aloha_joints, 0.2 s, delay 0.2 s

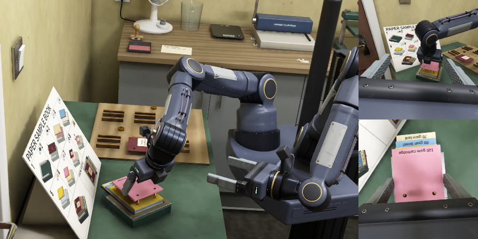R joints -25 80 43 52 -78 100 133, 535 91 89, 17 -43 -88, -93 -37 0, 99. L joints 52 11 0 116 72 84 33, 405 327 270, 69 -72 -7, -72 -68 -9, 110. Torso joints 534. Base. Camera 920 1366 966, -32 -84 -44, -95 31 9
[0.914, 0.186, -0.009, 2.024, 1.253, 1.468, 0.581, 1.00, -0.432, 1.392, 0.743, 0.904, -1.369, 1.739, 2.315, 0.90, 0.534, 0.000, 0.000, 0.000]

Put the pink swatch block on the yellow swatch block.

[0.914, 0.186, -0.009, 2.024, 1.253, 1.468, 0.581, 1.00, -0.438, 1.413, 0.733, 0.899, -1.369, 1.724, 2.327, 0.80, 0.534, 0.000, 0.000, 0.000]
